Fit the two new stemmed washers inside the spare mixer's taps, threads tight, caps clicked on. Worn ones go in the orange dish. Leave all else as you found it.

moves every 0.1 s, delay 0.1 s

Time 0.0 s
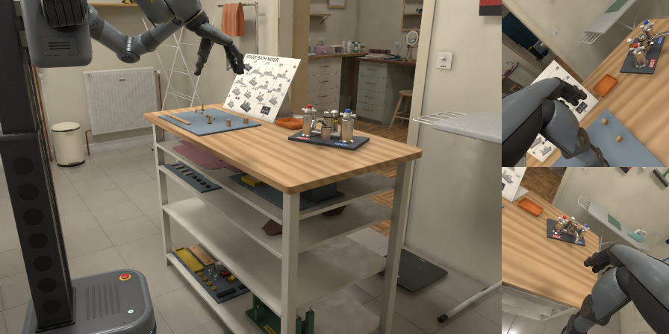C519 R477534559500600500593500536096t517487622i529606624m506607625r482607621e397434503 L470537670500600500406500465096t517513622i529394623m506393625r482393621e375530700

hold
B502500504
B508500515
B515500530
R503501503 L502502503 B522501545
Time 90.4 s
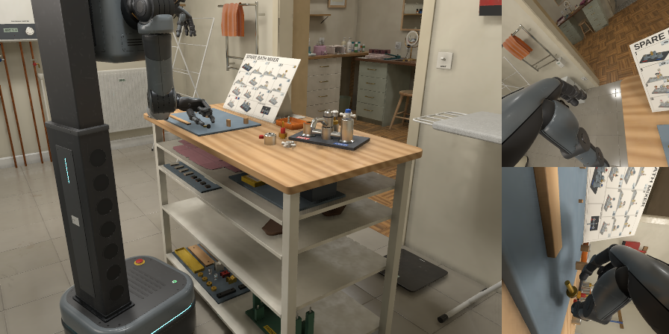C519 R456599672561553441576482562022t517520624i526573625m506544575r487540567e427563599 L423517780500600500453500412096t517513622i529394623m506393625r482393621e340518731

R503508497
hold
hold
hold
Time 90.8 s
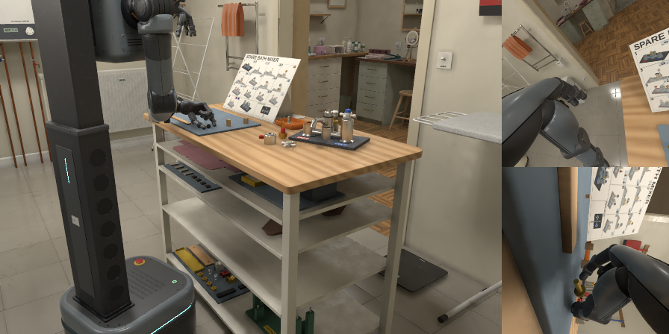C519 R458602671561553441576481562022t517520624i526573625m506544575r487540567e427563598 L423517780500600500453500412096t517513622i529394623m506393625r482393621e340518731

Rt500506500i499495500
hold
hold
Rt500504500i499495500
Rt500504500
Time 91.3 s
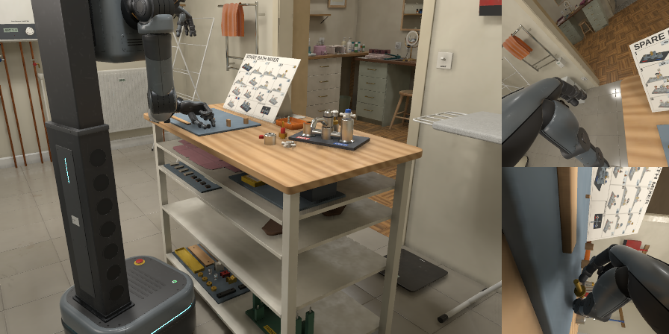C519 R458602671561553441576481562015t517525624i525568625m506544575r487540567e427563598 L423517780500600500453500412096t517513622i529394623m506393625r482393621e340518731

Rt500504500i499495500
Rt500504500i499495500
Rt500505500i499495500
Rt500505500i499495500
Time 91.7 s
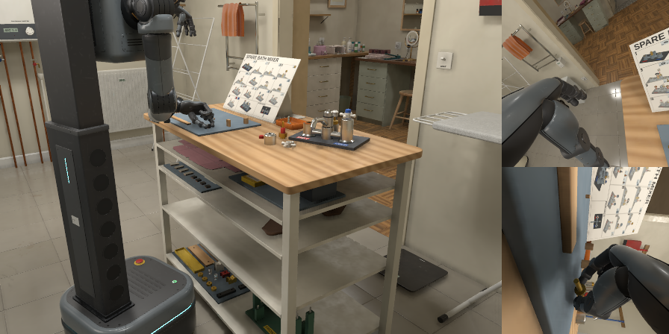C519 R458602671561553441576481562008t517529624i525563625m506544575r487540567e427563598 L423517780500600500453500412096t517513622i529394623m506393625r482393621e340518731

Rt501503499i500497499r500500499
Rt501505498i499494497m500500497r500500497
hold
Rt501507498i499492498m500500497r500500497
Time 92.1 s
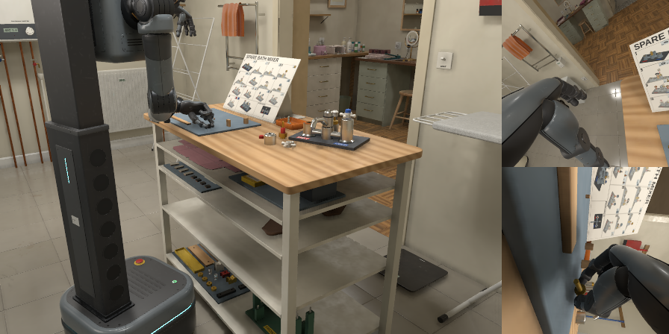C519 R458602671561553441576481562006t516530624i525561625m506544573r487540565e427563598 L423517780500600500453500412096t517513622i529394623m506393625r482393621e340518731

Ri499493499m500500497r500500497
Rt501506499i499495499m500500497
Rm500500497r500501498
Rt502506499
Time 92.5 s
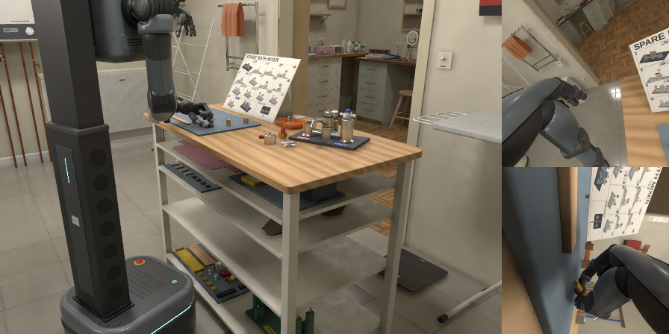C519 R458602671561553441576481562005t516531623i525560625m506544570r487540562e427563598 L423517780500600500453500412096t517513622i529394623m506393625r482393621e340518731

R500495499
R501487498
R502486498502500503500
R502491498506501507500
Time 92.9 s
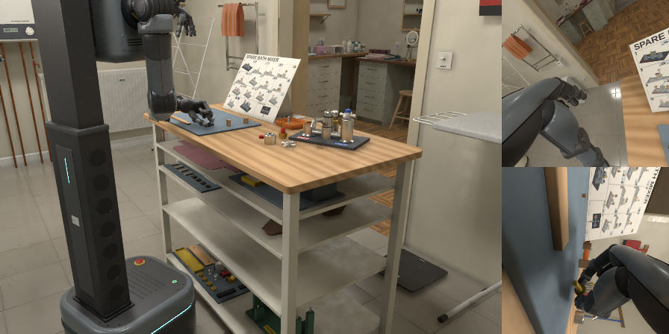C519 R458599671561553441576481562005t516531623i525561625m506544568r487541561e427563597 L423517780500600500453500412096t517513622i529394623m506393625r482393621e340518731

R502496498510501510500
R502497498512500512500e501501483
R502498497512500513500
R502498497512500513500
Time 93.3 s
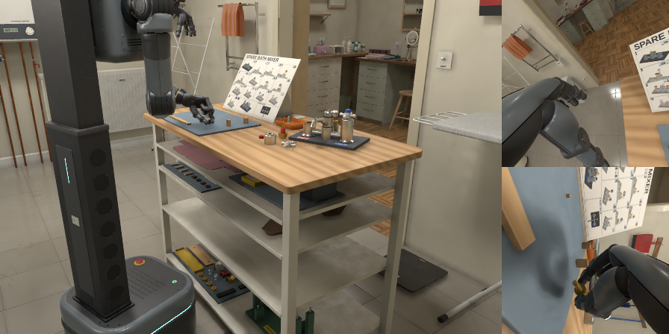C519 R458597670552569449579484559005t516531623i525561625m506544568r487541561e427564592 L423517780500600500453500412096t517513622i529394623m506393625r482393621e340518731

R503498497513500513500
R503499497513500512500
R503499497513501512500e502497481
R502499498512500513500
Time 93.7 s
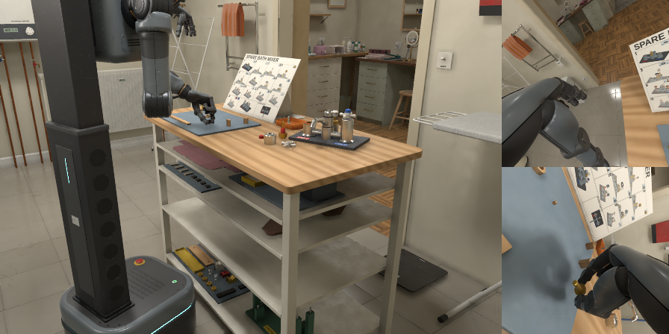C519 R459597670537586464582489557005t516531623i525561625m506544568r487541561e426563583 L423517780500600500453500412096t517513622i529394623m506393625r482393621e340518731

R503500497512500513500e502497480
R503500497513500513500
R503500497513500513500
R503500496512500513500
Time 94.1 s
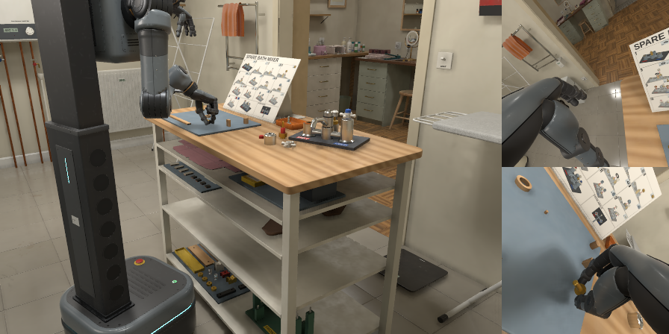C519 R459597669518597482583495555005t516531623i525561625m506544568r487541561e427562575 L423517780500600500453500412096t517513622i529394623m506393625r482393621e340518731

R503500496513501513500
R503501497513501513500
R503501497512500512500
R504501497512500512500
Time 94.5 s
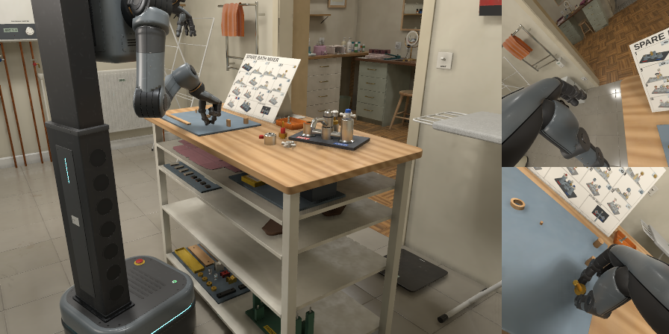C519 R460597668496600503584502555005t516531623i525561625m506544568r487541561e424558564 L423517780500600500453500412096t517513622i529394623m506393625r482393621e340518731

R503501497513500513500e500492481
R503501497513500513500
R503502496513501513500
R503502497513501513500
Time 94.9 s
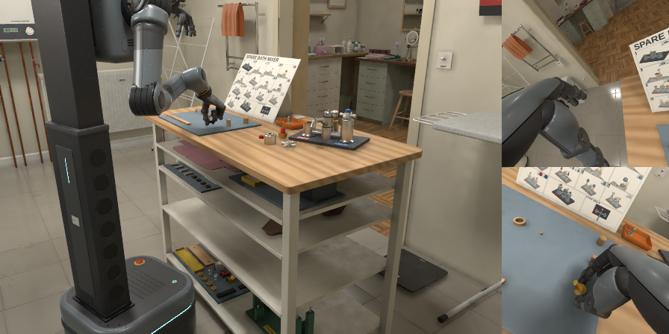C519 R461598668479596520583507556005t516531623i525561625m506544568r487541561e424556558 L423517780500600500453500412096t517513622i529394623m506393625r482393621e340518731

R502502497512500513500
R502502497512500512500
R502503497512501512500
R502503498512501512500
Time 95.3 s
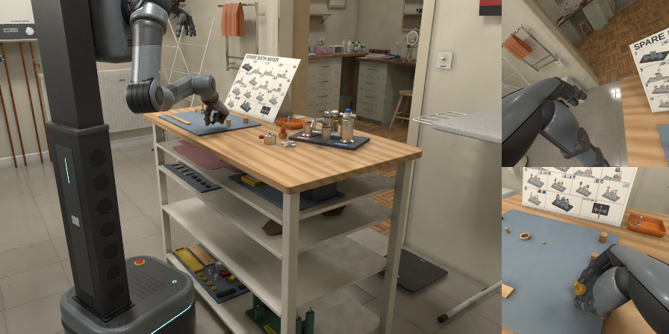C519 R461598667461585537581512557005t516531623i525561625m506544568r487541561e425552552 L423517780500600500453500412096t517513622i529394623m506393625r482393621e340518731

R502504498509500509500
R503508497505500505500
R502509498
R501504499
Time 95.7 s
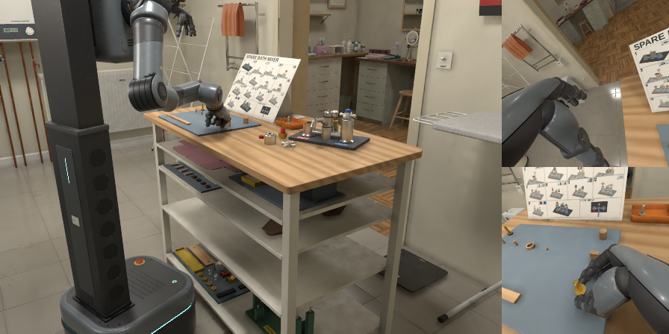C519 R462600667451573548580515559005t516531623i525561625m506544568r487541561e428549548 L423517780500600500453500412096t517513622i529394623m506393625r482393621e340518731

Rt503505499i499494498m500500501
hold
hold
R500502500497500502500
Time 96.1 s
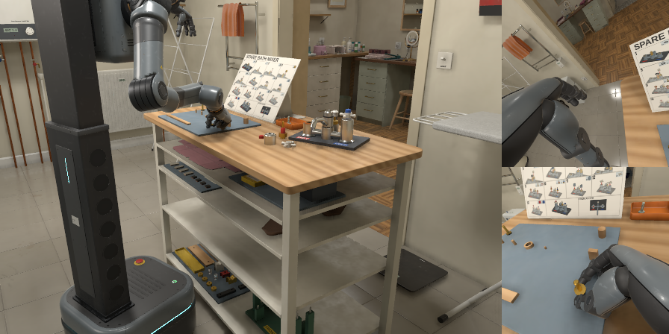C519 R462601667451573548580515559005t517531624i525561625m506544569r487541561e429549548 L423517780500600500453500412096t517513622i529394623m506393625r482393621e340518731

R500504501495500504500
R500504501496500503500
R500503500
R500503499
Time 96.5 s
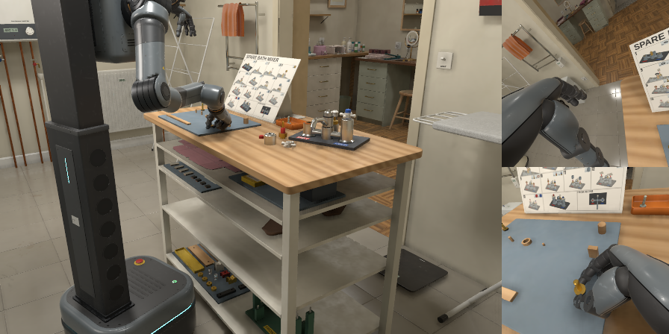C519 R462602667448573544579521558005t517530624i525560625m506544569r487541561e430550549 L423517780500600500453500412096t517513622i529394623m506393625r482393621e340518731

R500504499
hold
hold
R500502499t501507499m500500499
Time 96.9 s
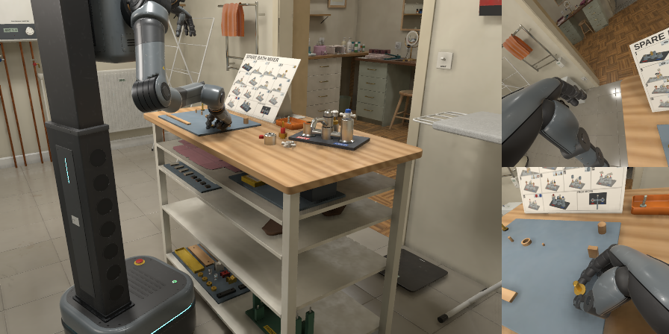C519 R462602667448573545579521558005t517530624i525560625m506544569r487541561e431550549 L423517780500600500453500412096t517513622i529394623m506393625r482393621e340518731

R499501499r500500499
Rm500500498
R500500499t500506499i499495499
hold
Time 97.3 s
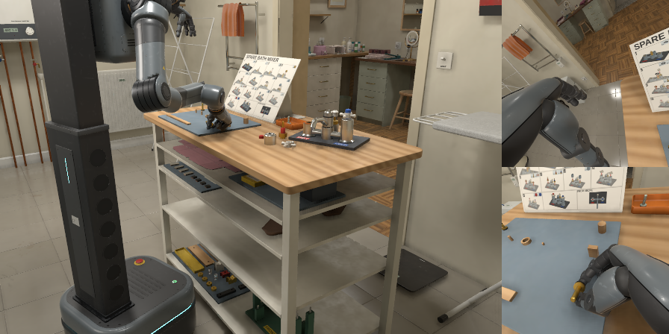C519 R462602667448573544579521558000t518534623i524556624m506544568r487541560e430550549 L423517780500600500453500412096t517513622i529394623m506393625r482393621e340518731

R500500500t499501499i500499500
Rm500500501
Rt500501500
Rt500500501i500501500m500500499
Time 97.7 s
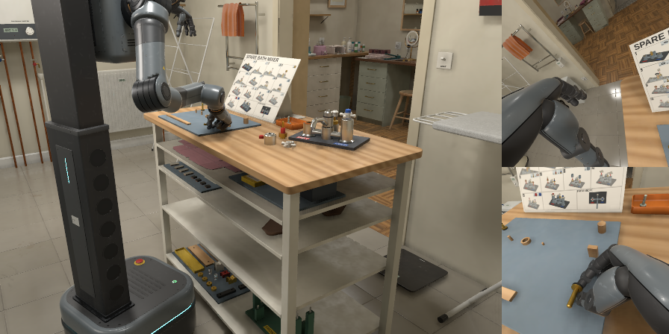C519 R462602667448573544579521558000t517535623i524556624m506544567r487541560e430550549 L423517780500600500453500412096t517513622i529394623m506393625r482393621e340518731

Rt500498501i500502500m500500499
R500500500t500497500i500502500
Rt500496500i500503500
Rt500494500i501506500m500500502r500500501
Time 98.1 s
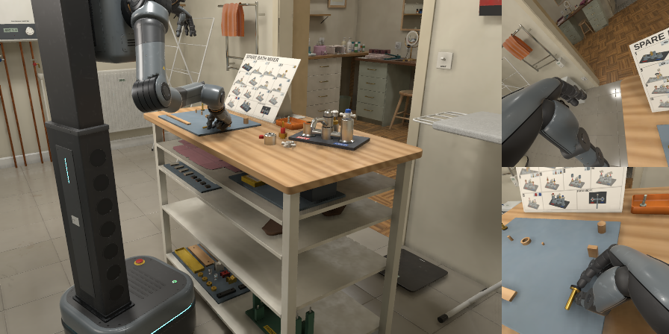C519 R462602667448573544579521558000t517534623i524557624m506544567r487541560e430550549 L423517780500600500453500412096t517513622i529394623m506393625r482393621e340518731

Rt500489500i501515501m500500505r500499504
Rt500488500i502519501m500500506r500499505
Ri502518501m500500505r500499504
Ri502515500m500500503r500500503
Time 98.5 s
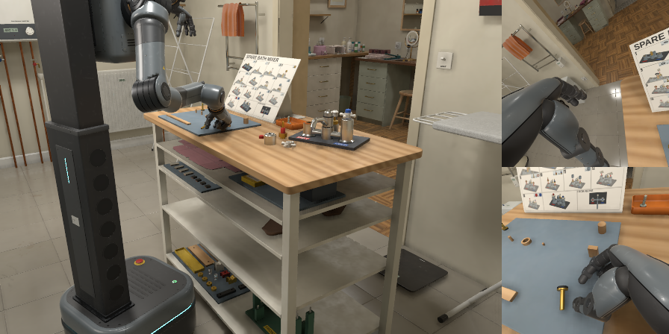C519 R462602667448573544579521558016t517524623i525568624m506544571r487540563e430550549 L423517780500600500453500412096t517513622i529394623m506393625r482393621e340518731

Ri501511500
Rt500499500m500500501
Ri501507501
Ri501506501
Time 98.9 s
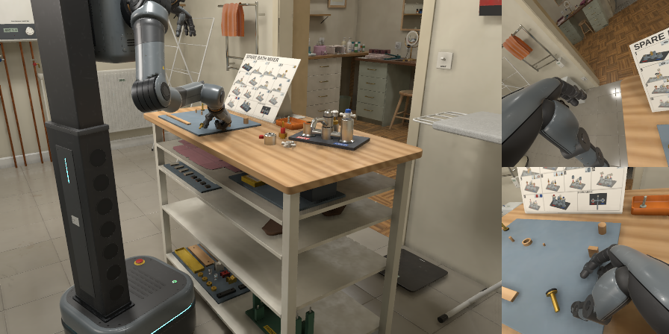C519 R462602667448573545579521558025t517519623i526577624m506544574r487540566e430550549 L423517780500600500453500412096t517513622i529394623m506393625r482393621e340518731

Ri501505502
Ri500504501
Ri500503501
Ri500503501
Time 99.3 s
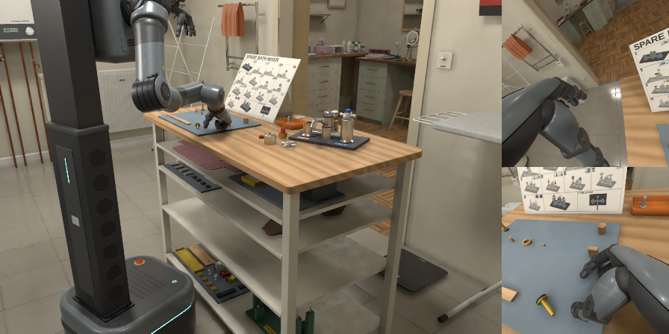C519 R462601667448573545579520558025t517519623i526577625m506544575r487540566e430550549 L423517780500600500453500412096t517513622i529394623m506393625r482393621e340518731

hold
Ri500502501
hold
hold
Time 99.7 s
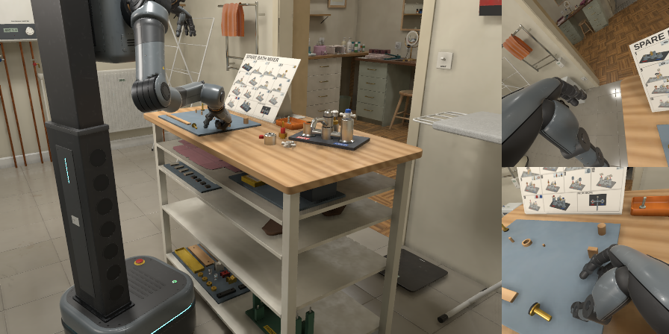C519 R462601667448573545579520558024t517519623i526576625m506544575r487540566e430550549 L423517780500600500453500412096t517513622i529394623m506393625r482393621e340518731

Ri500502500
Ri500501500
hold
hold
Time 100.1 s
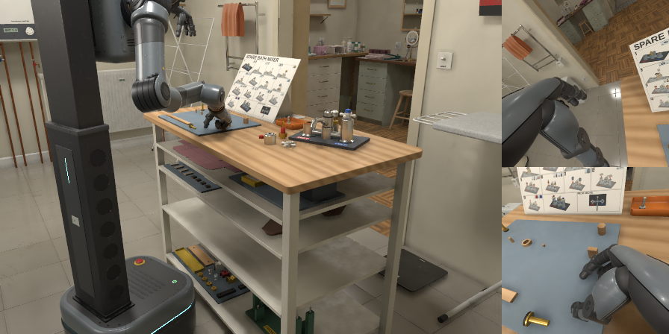C519 R462601667448573545579520558024t517519623i526576625m506544575r487540566e430550549 L423517780500600500453500412096t517513622i529394623m506393625r482393621e340518731

Ri500501500
Ri500500501
hold
hold
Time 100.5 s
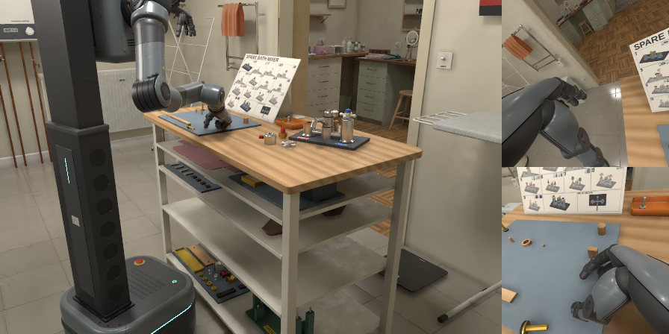C519 R462601667448573545579520558024t517519623i526575625m506544575r487540566e430550549 L423517780500600500453500412096t517513622i529394623m506393625r482393621e340518731

Ri500500499
Ri500500499
hold
Ri500499500
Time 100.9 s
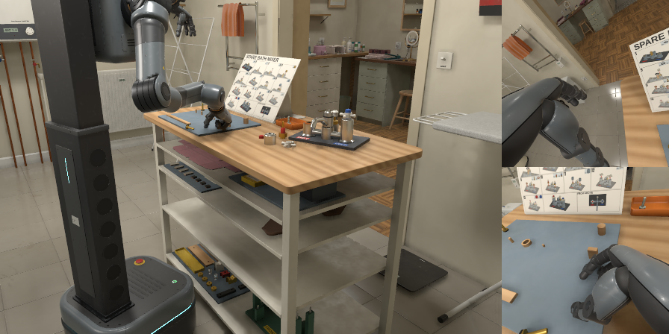C519 R462602667449573545579520558024t517519623i526575625m506544575r487540566e430550549 L423517780500600500453500412096t517513622i529394623m506393625r482393621e340518731

hold
hold
Ri500498500
hold
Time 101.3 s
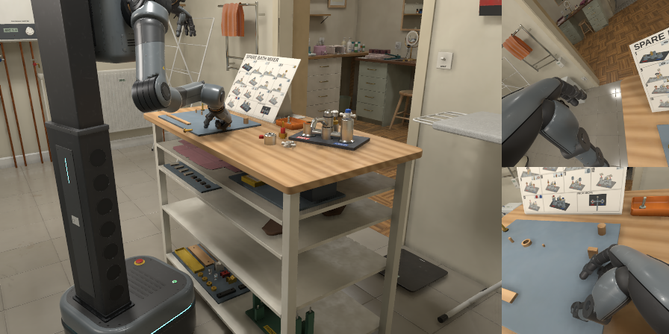C519 R462602667448573545579520558024t517519623i526575625m506544575r487540566e430550549 L423517780500600500453500412096t517513622i529394623m506393625r482393621e340518731

hold
Ri500498500
hold
hold
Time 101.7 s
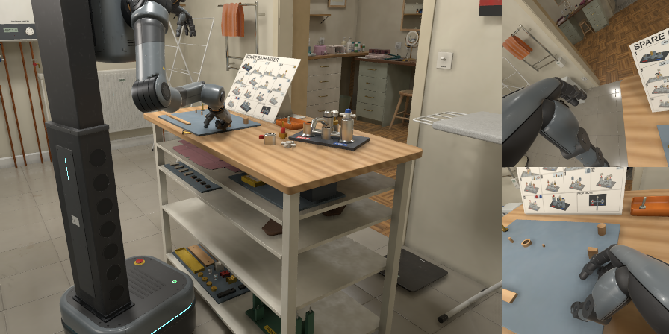C519 R462602667448573545579520558024t517519623i526575625m506544575r487540566e430550549 L423517780500600500453500412096t517513622i529394623m506393625r482393621e340518731

Ri500497500
hold
hold
hold
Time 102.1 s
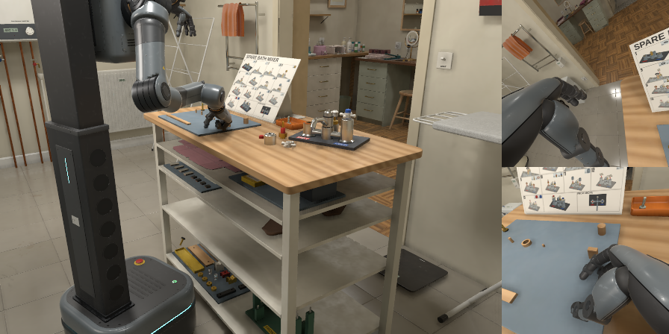C519 R462602667448573545579520558023t517519623i526574625m506544575r487540566e430550549 L423517780500600500453500412096t517513622i529394623m506393625r482393621e340518731

hold
hold
hold
L495504496499503500500
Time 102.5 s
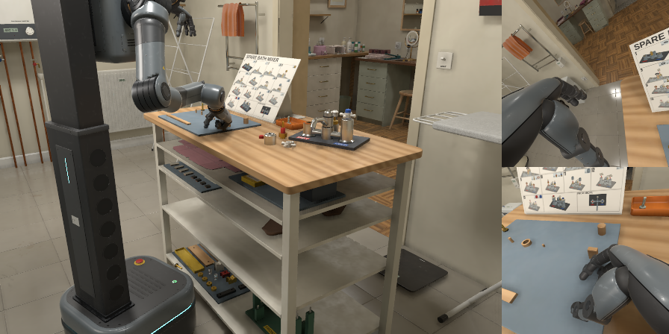C519 R462602667448573545579520558023t517519623i526574625m506544575r487540566e430550549 L423517780500600500453500412096t517513622i529394623m506393625r482393621e340518731

L489510492498507500500
L481516487497512499500
L476520483496515498500
L474523481495517499500
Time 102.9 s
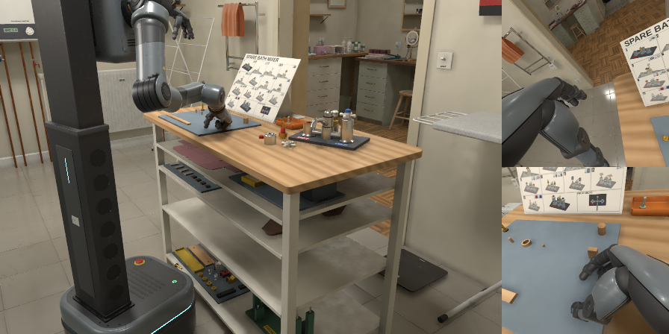C519 R462602667448573545579520558023t517519623i526573625m506544575r487540566e430550549 L417522775501600496442498419096t517513622i529394623m506393625r482393621e330524727

L473524481495518499500
L473525480494518499500
Ri500499499 L473525480494518499500
L473524480494518499500
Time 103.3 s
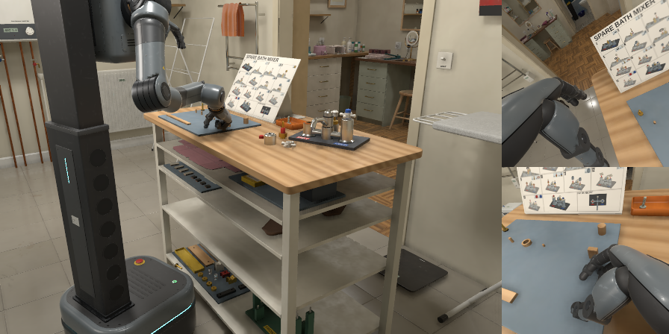C519 R462602667448573545579520558023t517519623i526573625m506544575r487540566e430550549 L407532768501599490424494435096t517513622i529394623m506393625r482393621e320529721

L473524480495518499500
L473525480495518499500
Ri500500501 L474525481494518499500
L474525480494518500500
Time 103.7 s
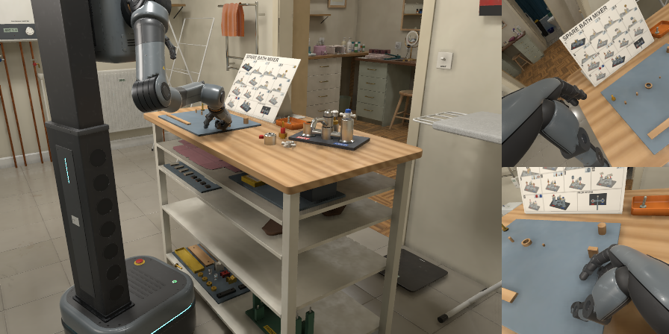C519 R462602667448573545579521558023t517519623i526573624m506544575r487540566e430550549 L394542759500598483409492458096t517513622i529394623m506393625r482393621e309534711

L474524480494518500500
Ri500501500 L473524480494518499500
L473525481495517499500
L475524482495517499500
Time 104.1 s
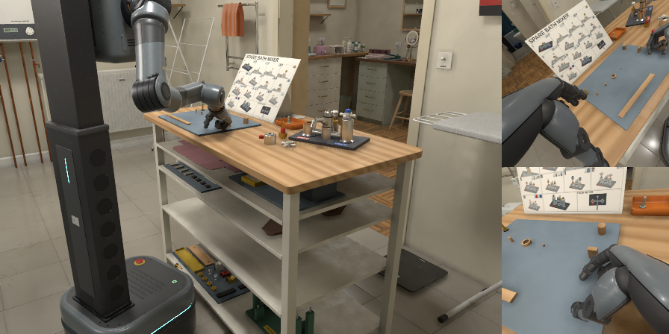C519 R462602667448573545579521558023t517519623i526573625m506544575r487540566e430550549 L382553749495597476401492485096t517513622i529394623m506393625r482393621e302537702

L477522483495516500500
L482517487496512500500
Ri500501501 L488511491497508500500
L494506495498504500500
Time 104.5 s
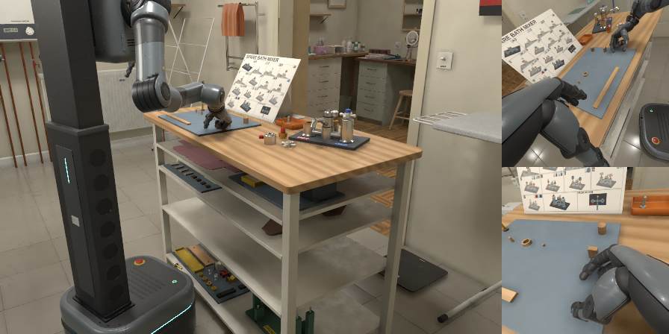C519 R462602667448573545579521558023t517519623i526573625m506544575r487540566e430550549 L371563742490595471401493510096t517513622i529394623m506393625r482393621e297538696

Ri500502501
hold
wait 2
Ri500503500
Lm500507500r500502500
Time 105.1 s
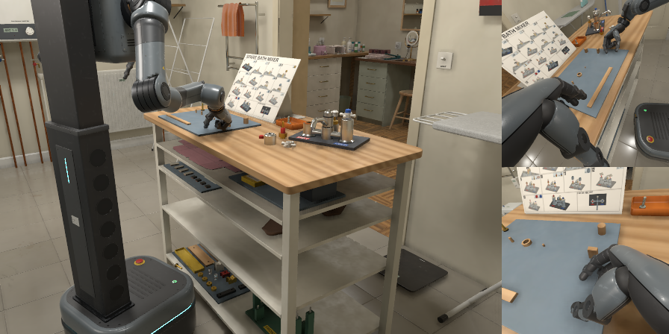C519 R462602667448573545579520558023t517519623i526573625m506544575r487540566e430550549 L370564741490595470401493512096t517513622i529394623m506393625r482393621e297538695

Lm500533495r502520501
Ri500503500 Lm500555474r504551488
Li500501500m500551458r505562459
Lm500528461r503543450
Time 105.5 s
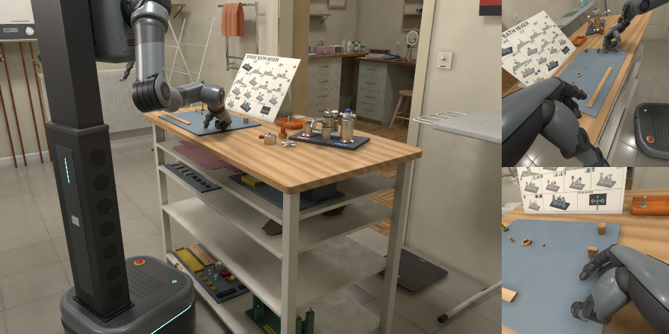C519 R462602667448573545579521558023t517519623i526573625m506544575r487540566e430550549 L370564741490595470401493512079t517513622i529394624m506440609r485432616e297538695

hold
hold
Lm500500495r500500494
R500501500i500503501 L500501500500500501500t500497501i499508502m500500496r500499495
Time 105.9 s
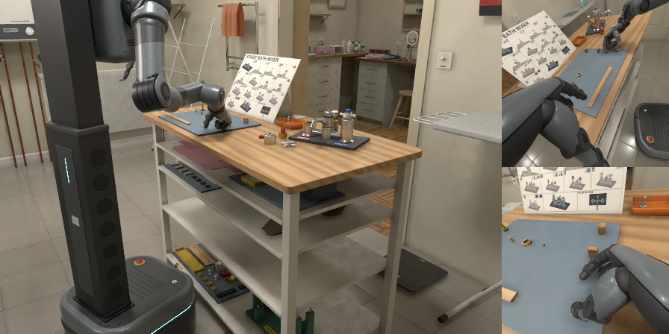C519 R462602667448573545579521558023t517519623i526574625m506544575r487540566e430550549 L370564741490595470401493512071t517513622i529395624m506456578r487461571e297538695

R500493500 L499507495501499503500t500492502i499513502
R502481499 L496514489501497507500t500488502i499515501
R509469494i500499500 L493523482501495511500t500490501i499511500
R518463488500499500500 L491529476503494514500t500489500i499510500
